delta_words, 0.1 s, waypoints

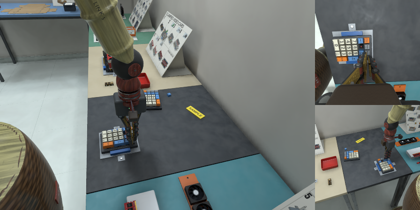R -65 497 443, 1 100 0, 96 -1 27, 3. Camera 552, 3 62 78, 100 -5 0

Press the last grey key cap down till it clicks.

R away 5 ccw 1 open 25
